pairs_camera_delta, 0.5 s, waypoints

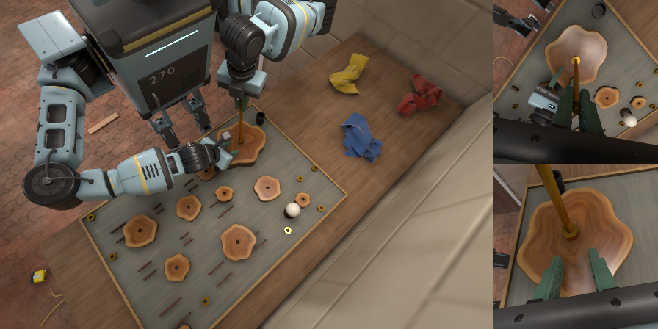R -54 -55 818, 44 -20 88, 76 61 -25, 36. L -16 -168 656, -4 42 91, 93 34 -12, 10. Base. Camera 794, 4 -41 -91

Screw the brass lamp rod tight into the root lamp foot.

R: position x=-3 y=+2 z=+5 rotation rx=-0.5 ry=-0.5 rz=+0.2 grip=+1 | L: position x=-2 y=-1 z=+0 rotation rx=+2.0 ry=-20.1 rz=-44.7 grip=+10 | base forward=+0 left=+0 turn_left=+0.0
